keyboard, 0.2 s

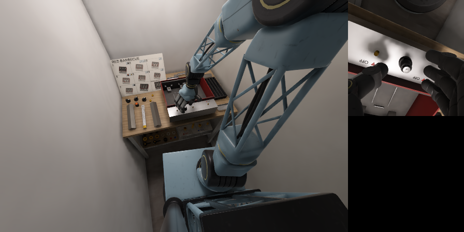R 83 646 500, -8 100 -4, -82 -9 -56, 63, tips 0 -44 176, 30 42 178, 0 42 178, -30 42 178. Base. Camera 795, 0 84 54, 100 0 0

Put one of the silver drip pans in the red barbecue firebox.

> d2 r14
